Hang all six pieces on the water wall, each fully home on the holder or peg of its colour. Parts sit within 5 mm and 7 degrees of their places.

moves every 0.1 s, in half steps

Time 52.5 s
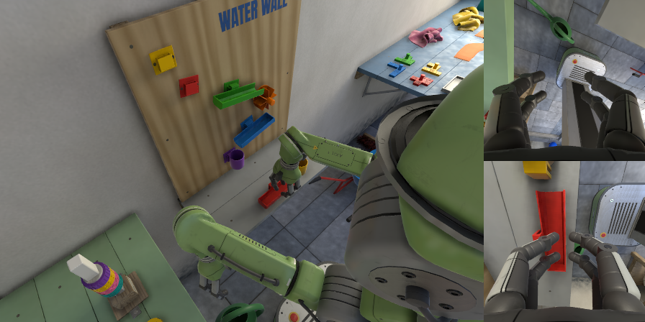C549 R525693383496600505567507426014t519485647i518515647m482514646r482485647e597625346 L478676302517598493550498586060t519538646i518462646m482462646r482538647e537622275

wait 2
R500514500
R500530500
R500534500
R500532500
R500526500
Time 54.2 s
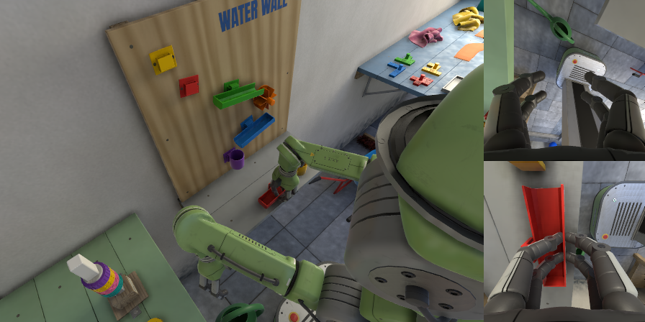C549 R525703383496600505567507426000t519494646i518506646m482506646r482494646e596627347 L478677302517598493550498586060t519538646i518462646m482462646r482538647e537622275

R501462498t500530478i500457464m500458465r500542465
R491438495
R478414495
R464394495499502502500
R455382492496502503500
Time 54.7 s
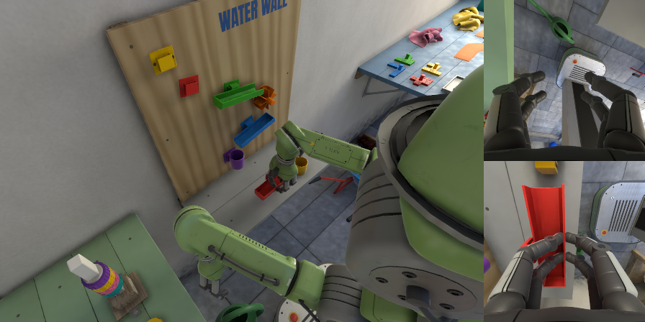C549 R522687382495600505567507426000t519495645i518506646m482506646r482494646e594623347 L478676302517598493550498586060t519538646i518462646m482462646r482538647e537622275

R449378493495500504500
R447378492495500504500
R445378493494500506500
R445380493494502506500
R444380495495502504500
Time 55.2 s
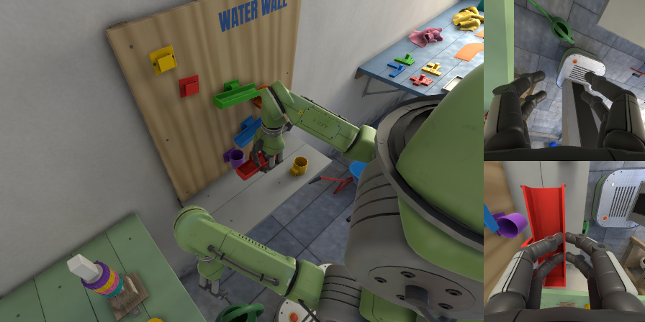C549 R506653380490599501566507425000t519495645i518506646m482506646r482494646e581611352 L478677302517598493550498586060t519538646i518462646m482462646r482538647e537622275

R444380495495500504500
R443380497494500506500
R442382498494502506500
R441382500494502506500
R443382501496500507500
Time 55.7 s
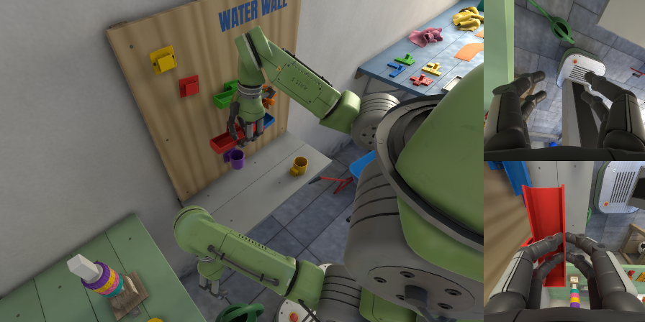C549 R492624380486599497565507424000t519495645i518506646m482506646r482494646e565591357 L478677302517598493550498586060t519538646i518462646m482462646r482538647e537622275

R441382505496500507500
R441386509
R445394514498500504500
R454404518
R476426515
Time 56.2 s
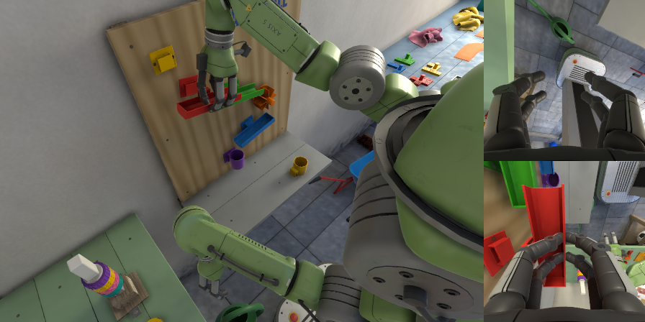C549 R475595382483598494565506424000t519495645i518506646m482506646r482494646e550567362 L478677302517598493550498586060t519538646i518462646m482462646r482538647e537622275

R499448511 L503498499
R509472505e505474503 Le497502501
hold
hold
hold
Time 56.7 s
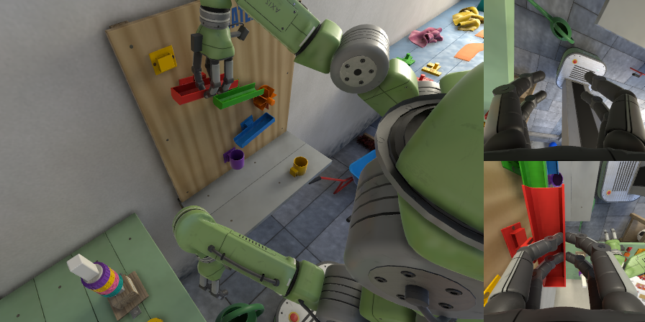C549 R474586383482598494564507424000t519495645i518506646m482506646r482494646e549560363 L478676302517598493550498586060t519538646i518462646m482462646r482538647e537622275

hold
hold
R492492514496500498500
R481486526496500495500
R477490535494498494500
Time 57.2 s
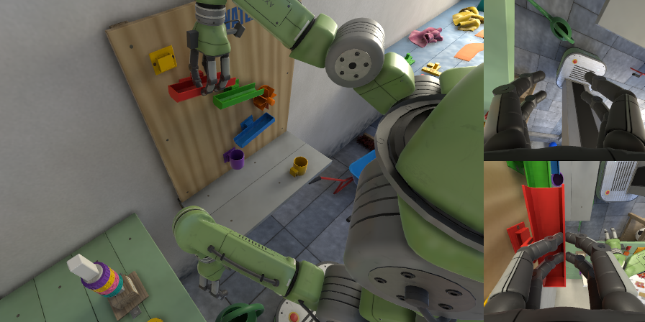C549 R471585386484598492565504424000t519495645i518506646m482506646r482494646e546556365 L478676302517598493550498586060t519538646i518462646m482462646r482538647e537622275

R476498532496498495500
R484506521t500529480
R494512508
R500516500
R502518496
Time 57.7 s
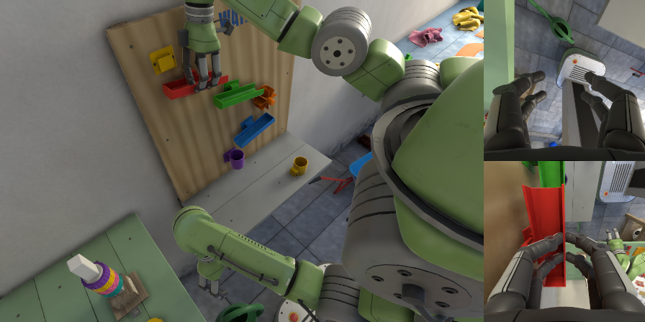C549 R467587391487599490565501424000t519495645i518506646m482506646r482494646e542555369 L478677302517598493550498586060t519538646i518462646m482462646r482538647e538622275

R500518496
R501516498
R500510500
hold
hold
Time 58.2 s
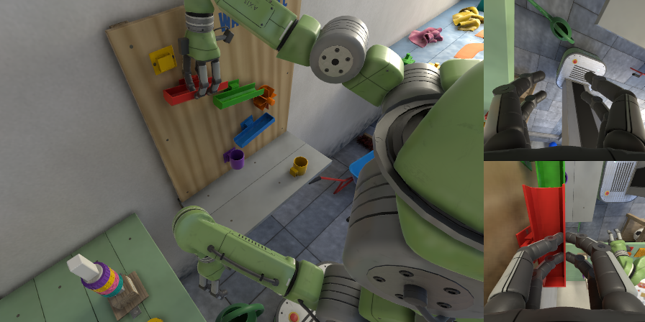C549 R466591390487599490565501424000t519495645i518507646m482506646r482494646e541558369 L478677302517598493550498586060t519538646i518462646m482462646r482538647e537622275

hold
R501510498
R501520498t500523486i500464475m500466476r500534476
R501520498t500508496i500486494m500487494r500513494
R501510498t500499500i500500501m500500501r500500501
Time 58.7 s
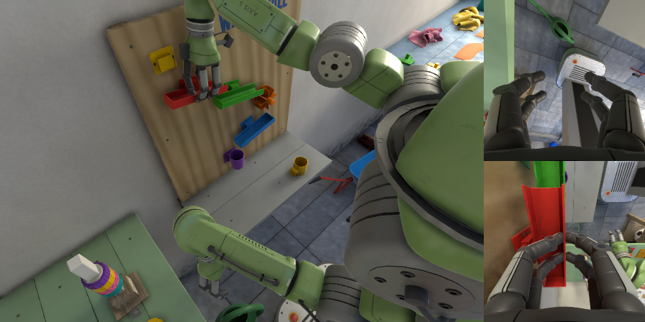C549 R466594390487599490565501424000t519494645i518507646m482507646r482494646e541560369 L478677302517598493550498586060t519538646i518462646m482462646r482538647e537622275

Rt500499500i500501500m500501500r500499500
Rt500498500i500501499m500501499r500498500
R503500499498500499500t500498500i500501499m500501499r500498499
R503496499t500494499i500505499m500505499r500494499
R506482501t500494500i500506500m500506500r500494500
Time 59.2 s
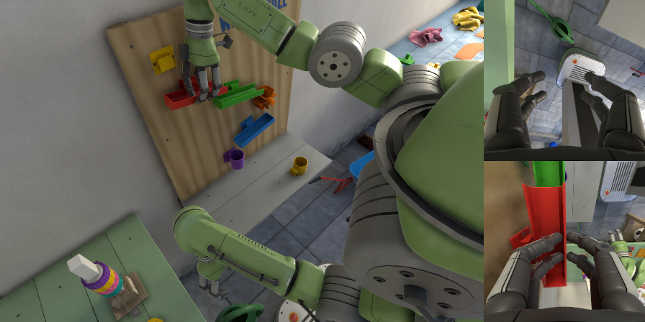C549 R466595390487599489565500424005t519490646i518511646m482510646r482490646e541560369 L478677302517598493550498586060t519538646i518462646m482462646r482538647e537622275

R511468501500502500500t500496501
R516462495497512501500
R524468490496526500500t500496500i500504500m500504500r500496500
R534480482492548498500t500491500i500509500m500509500r500490500
R546492477488570496500t500486500i500514500m500514500r500486500
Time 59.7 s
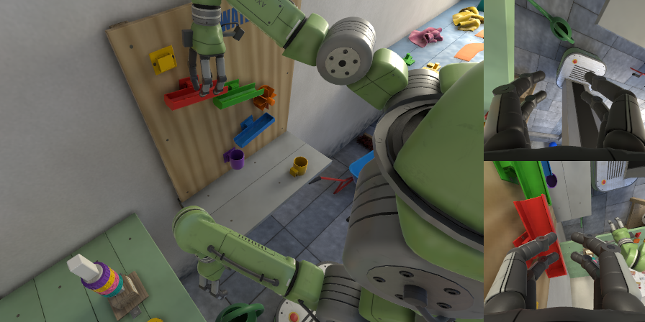C549 R471587388485598489543497410025t519479646i518520647m482520646r482480646e544558368 L478677302517598493550498586060t519538646i518462646m482462646r482538647e537622275

R559510479484580496500t500483500i500517500m500517500r500483500
R569526485482582495500t500484500i500516500m500516500r500483500
R575542495482582495500i500511500m500511500e573546487
R578552503482578495500e575548488
R578564510480574494500 Le500494500
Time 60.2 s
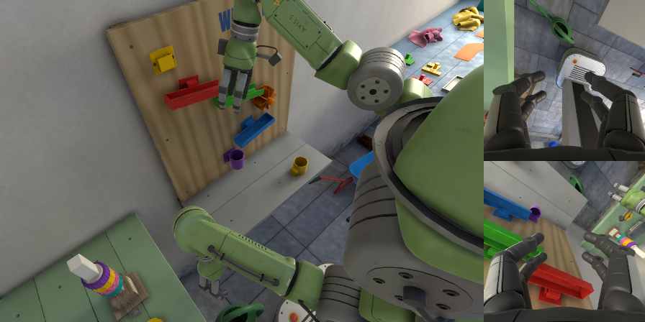C549 R489597386478597488472482406061t519461646i518538647m482538646r482462646e561571364 L478677302517598493550498586060t519538646i518462646m482462646r482538647e537622275

R577572516480570494500
R577578521480566494500
R576584523482562495500
R574588526482560495500
R574592528480556494500e559574491
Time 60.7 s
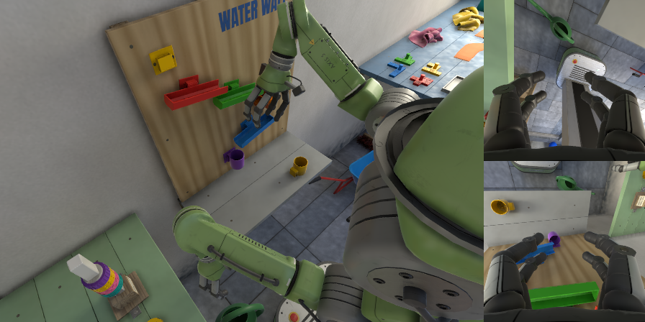C549 R508618392474595485425470441061t519461646i518539647m482539646r482461646e578594362 L478676302517598493550498586060t519538646i518462646m482462646r482538647e537621275

R572594531480552494500
R571594533480550494500e552562492 Le500500500
R568594534480548494500
R566598533480546494500
R565600535481544492500
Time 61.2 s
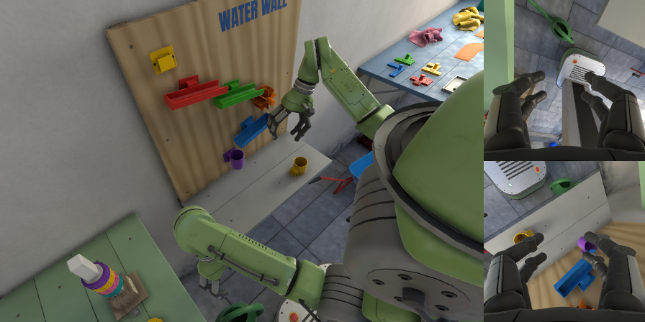C549 R526644401471594480406468486061t519461646i518539647m482539646r482461646e591612360 L478676302517598493550498586060t519538646i518462646m482462646r482538647e537621275

R563598536481542492500
R562598537480542491500
R560602536478542490500
R555602536475542487500
R550600534474542484500
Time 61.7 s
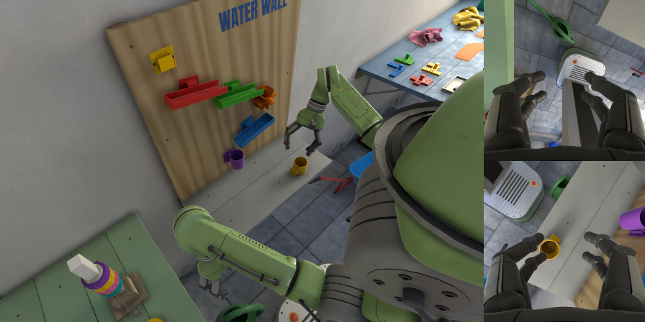C549 R540668410470591473406477525062t519461646i518539647m482539646r482461646e597623362 L478676302517598493550498586060t519538646i518462646m482462646r482538647e537621275

R540592528475540482500
R530578520475538482500
R517554511482530483500
R507532504487522486500
R503514499
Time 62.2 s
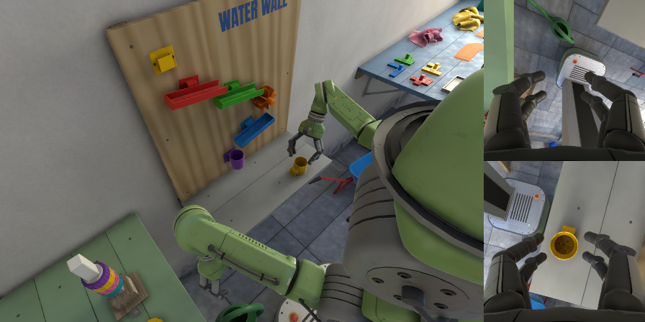C549 R547687415474589462417500556062t519461646i518539647m482539646r482461646e596626369 L478676302517598493550498586060t519538646i518462646m482462646r482538647e537621275

R501502498499504497500
hold
hold
hold
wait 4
R499518497
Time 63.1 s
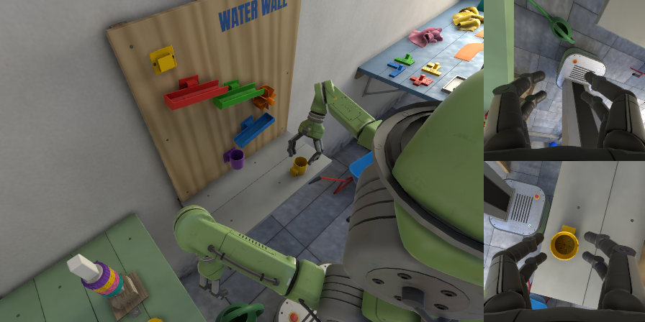C549 R547687415475589463417500556062t519461646i518539647m482539646r482461646e596626369 L478676302517598493550498586060t519538646i518462646m482462646r482538647e537621275

R499538497t500503500i500497500m500497500r500503500
R499546497t500502500e497500505
R501540498t500506499i500491499m500491499r500509499
R501532498t500501500i500499500m500499500r500500501
R501524498t500504500i500495500m500495500r500505500
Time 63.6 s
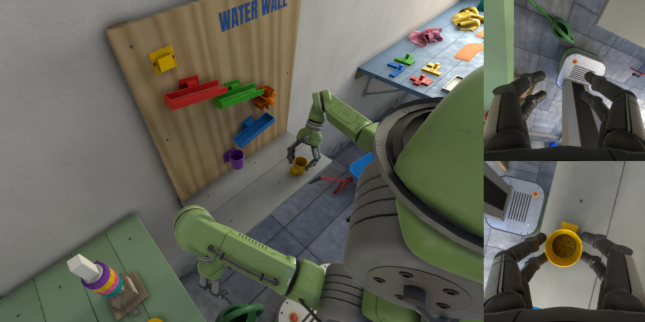C549 R546697414475589462417501556051t519465646i518533646m482533646r482467646e595626370 L478677302517598493550498586060t519538646i518462646m482462646r482538647e537621275

R500510500t500501501i500498501m500499501r500502501
Rt500504500i500495500m500496500r500505500
Rt500505500i500495500m500495500r500505500
Rt500505500i500495500m500495500r500505500
Rt500505500i500499500m500496500r500501500
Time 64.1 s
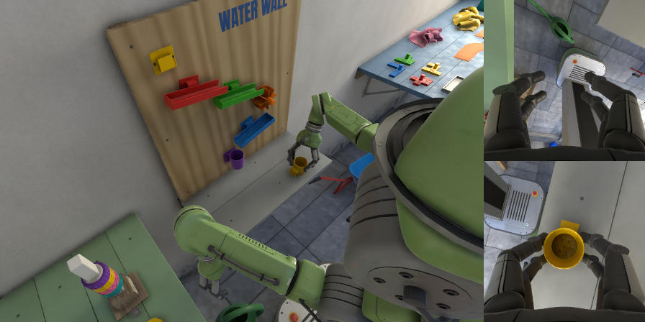C549 R546699415475589463417500556043t519470647i518530647m482529647r482470647e595627370 L478676302517598493550498586060t519538646i518462646m482462646r482538647e537621275

Rt500502500i500495499m500496499r500505499
Rt500506498i500489497m500491497r500510497
R501496498t500509497i500484495m500486496r500515496
R501484498i500485496r500514497
R501472498503494504500i500486497
R502468496511476513500m500488497
